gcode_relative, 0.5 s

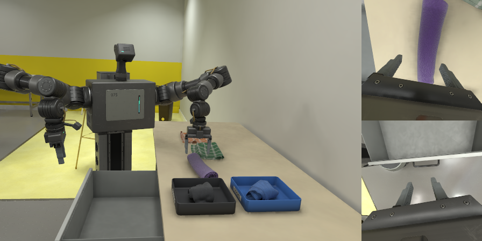R 461 -366 959, -8 14 -99, 97 -22 -11, 47. L 496 249 926, 0 0 -100, 38 92 0, 97. Base. Camera 1662 -484 1385, -86 47 -22, 47 88 5

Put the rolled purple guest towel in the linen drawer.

T1 G91 G1 X19.3 Y33.7 Z6.4 A-7.3 B-4.0 C12.1 S49.8
T2 G91 G1 X5.3 Y16.0 Z-8.3 A0.5 B0.1 C8.8 S100.0
